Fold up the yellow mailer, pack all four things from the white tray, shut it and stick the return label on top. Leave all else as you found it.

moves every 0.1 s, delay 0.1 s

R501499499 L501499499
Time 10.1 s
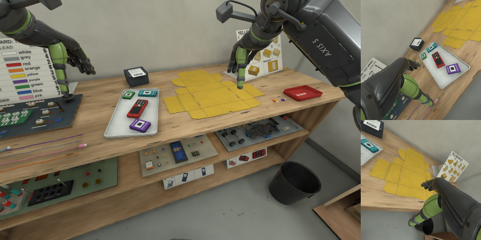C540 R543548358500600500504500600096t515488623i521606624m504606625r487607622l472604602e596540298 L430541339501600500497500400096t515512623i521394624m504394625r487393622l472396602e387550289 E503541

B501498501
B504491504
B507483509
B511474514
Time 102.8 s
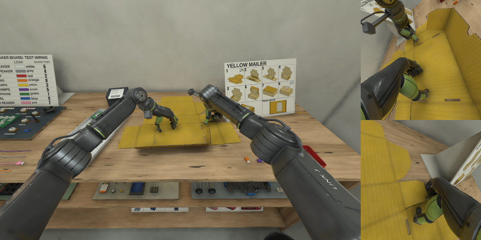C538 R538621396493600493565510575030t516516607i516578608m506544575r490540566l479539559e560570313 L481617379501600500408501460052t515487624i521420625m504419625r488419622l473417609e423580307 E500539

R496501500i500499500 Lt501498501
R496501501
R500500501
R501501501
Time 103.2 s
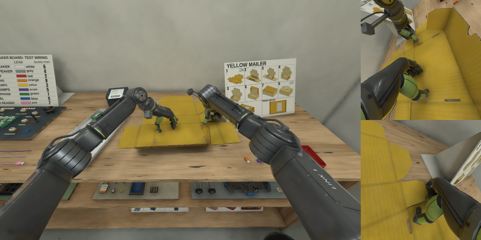C538 R537621396493599493565510575030t516516607i516578608m506544575r490540566l479539559e559570313 L481617379500600500408500460052t515487624i521420625m504420625r488419622l473417609e423580307 E500539

hold
Ri500499499
hold
hold
R495501501
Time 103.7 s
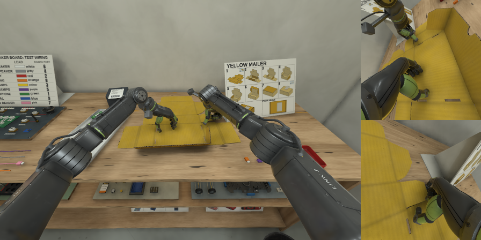C538 R538621396493599493565510575030t516516607i516578607m506544574r490540566l479539559e560570312 L481617378500600500408500460052t515487624i521420625m504419625r488419622l473417609e424580307 E500539

R492500501500501499500
R491498500i500499500m500500499
R492494500m500499499
R493489500
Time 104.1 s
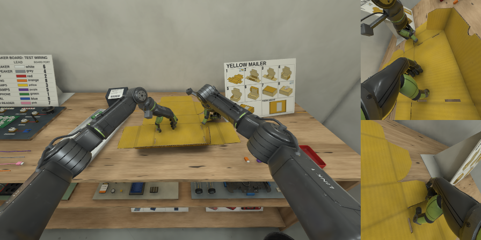C538 R536621396494600493567509574031t516516607i516580608m506544574r490540566l479539559e557570313 L481617379500600500408500460052t515487624i521420625m504420625r488419622l473417609e423580307 E500539

R493485500i500497499 Li501500501
R491483500i500496499
R489482500 Lt501497500
R487483500
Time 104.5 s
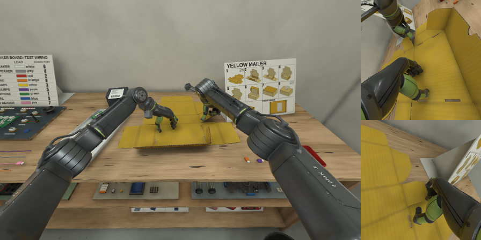C538 R534614396494600493566510574030t516516607i516579608m506543573r490540566l479539559e557567313 L481617378500600500408500460052t515487625i521420626m504420625r488419622l473417609e424580307 E500539

R489485500m500500501
R505492501i500497499
R522503501 Lt501498500m499498501
R523521502m500501501
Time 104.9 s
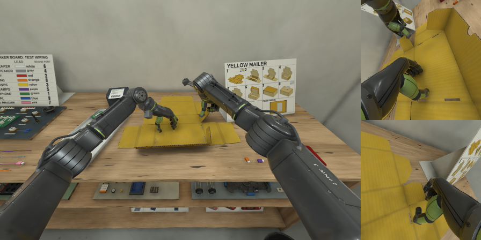C538 R533609396494600493566509575028t516516607i516576607m506543574r490540566l479539559e556564314 L482617378500600500408501460052t515486624i521419626m504419625r488419622l473417609e424580307 E500539

R514533502i499500500 Lt501499500
R505528501i499501500
R499517501i500501501 Li501501500
hold
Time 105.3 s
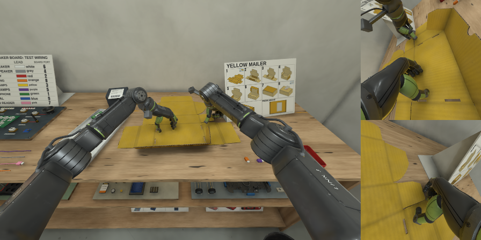C538 R539620396494600493566510574030t516516607i516578607m506544575r490540566l479539559e560570313 L481617378501600500408501460052t515487624i521420626m504420625r488419622l473417609e423580307 E500539

hold
R498500501 Lt501498501
hold
hold
R497500501i500498499
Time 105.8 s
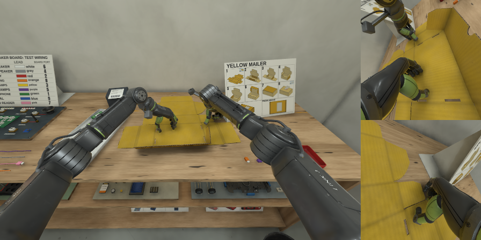C538 R539621396494600493566509574030t516516607i516579608m506544575r490540566l479539559e560571312 L481617379500600500408500460052t515487624i521420625m504420625r488419622l473417609e424580307 E500539

R495500501
R494500501
R493500502
R499500501500500500500i500496499
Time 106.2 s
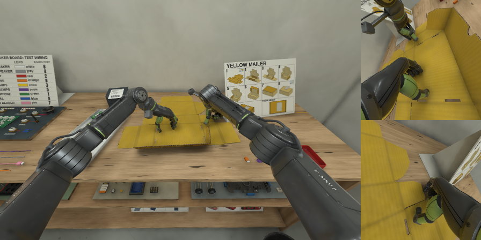C538 R538621396494600493567509574031t516516607i516580608m506544575r490540566l479539559e559571312 L481617379499600500408500460052t515487625i521420625m504420625r488419622l473417609e423580307 E500539

R500500501500499500500 Li501500501
hold
R498500501i500497499
hold
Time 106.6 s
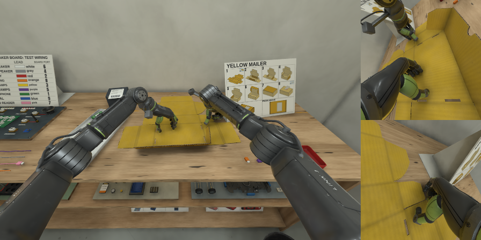C538 R539621396494600493566509574030t516516607i516578607m506544575r490540566l479539559e560571312 L481617378500600500408500460052t515486625i521420625m504420625r488419622l473417609e424580307 E500539

Ri500496499 Lm500498501
Lt501499499
R501499502500499501500i500496500 Li501500500
R504498502
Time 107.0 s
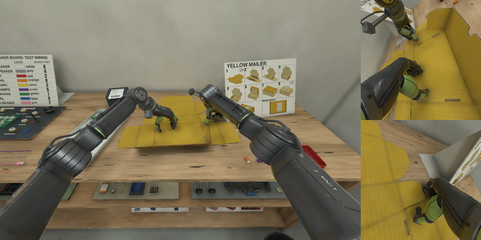C538 R539621396493600493566510575029t516516607i516577607m506544575r490540566l479539559e560571312 L481617378500600500408500460052t515487624i521420625m504420625r488419622l473417609e423580307 E500539

R504499501i500498500
hold
Ri500502500 Lt501498501i501500501
hold
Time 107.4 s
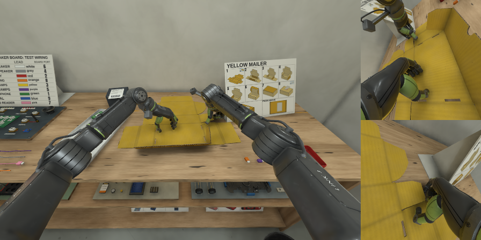C538 R540621396493600493566510575028t516516607i516575607m506544575r490540566l479539559e561571312 L481617378500600500408501460052t515487624i521420625m504419625r488419622l473417609e423580306 E500539

Ri499503500
R502498500501499505500
R505495500502498512500i500501500
R506496500503498516500
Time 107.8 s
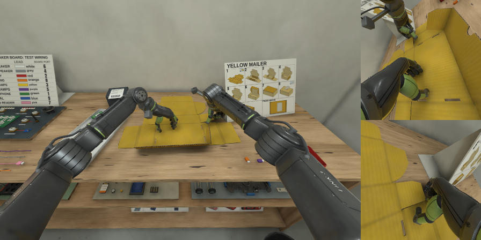C538 R541620396488599494564513576030t516516607i516578607m506544575r490540566l479539559e564571312 L482617378500600500408500460052t515486624i521419625m504419625r488419622l473417609e424580307 E500539

R502500500503498516500
R500501500502499511500
hold
hold
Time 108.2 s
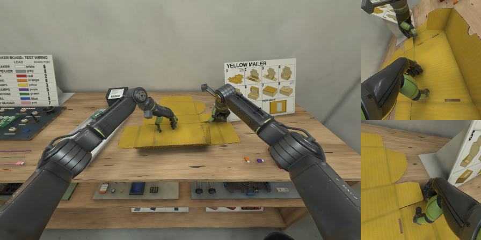C538 R541619396469595497559522578030t516516607i516578607m506544575r490540566l479539559e574575309 L481617378500600500408500460052t515487624i521420625m504419625r488419622l473417609e423580307 E500539

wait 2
R500501501
R500502500
R500503500
R500504501
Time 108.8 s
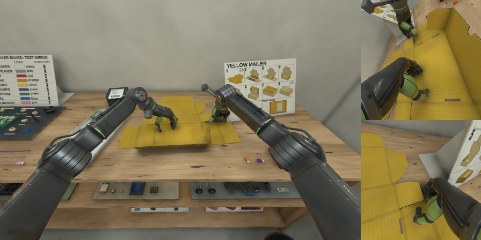C538 R541620396469595497559522578030t516516607i516578607m506544575r490540566l479539559e574575309 L481617378500600500408500460052t515487624i521420625m504419625r488419622l473417609e424580307 E500539

R500504501
R499503501
R499503501
R499504501
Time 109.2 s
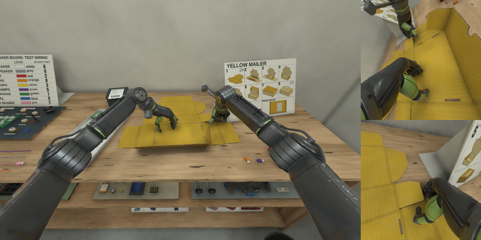C538 R541621396470595497559521578030t516516607i516577607m506544575r490540566l479539559e574576309 L481617379500600500408500460052t515487624i521420625m504419625r488419622l473417609e423580307 E500539

R500500501i500500501
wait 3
Li501499500m500499501
hold
Ri499501500
